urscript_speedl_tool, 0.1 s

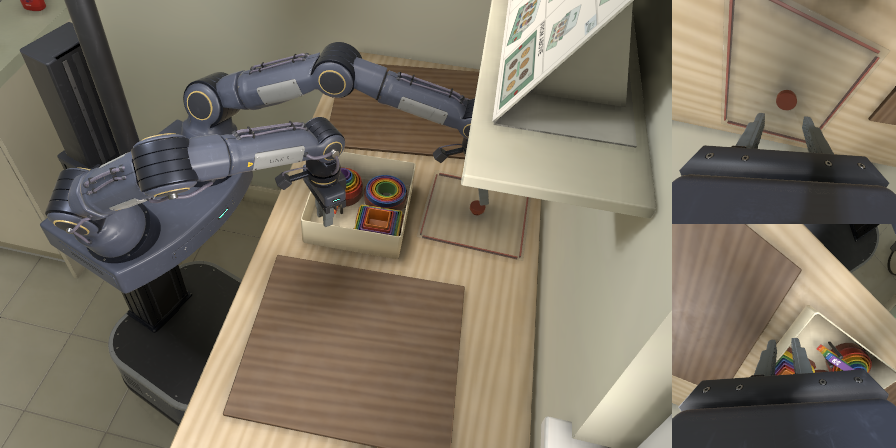R -23 1005 883, 1 100 0, -45 0 89, 21. L 352 1052 1007, 24 97 0, 3 0 100, 54. Base. Camera 1143, 0 76 65, 100 0 0

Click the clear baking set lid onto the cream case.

speedl(in_tool([0.078, -0.121, -0.018, 0.00, -0.01, 0.66]), a=5) # right
rq_move(206) # right
speedl(in_tool([0.000, 0.000, 0.000, 0.00, 0.00, 0.00]), a=5) # left
rq_move(129) # left
set_base([0.000, 0.000, 0.00])
